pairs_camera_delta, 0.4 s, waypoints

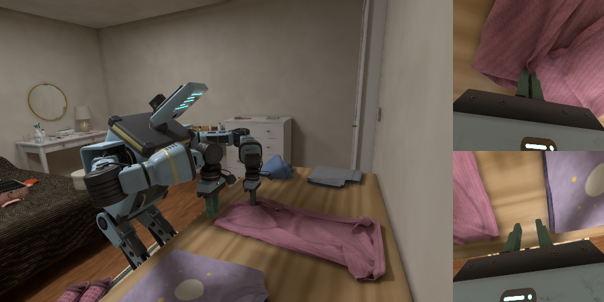R -44 207 847, 5 97 23, -43 23 -87, 30. L 129 248 1201, 5 97 23, -42 23 -88, 4. Base. Camera 1333, -4 -97 -24

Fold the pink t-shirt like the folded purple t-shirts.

R: position x=+0 y=+0 z=+0 | L: position x=-1 y=-13 z=-8 rotation rx=+0.0 ry=-1.2 rz=-0.3 grip=-4
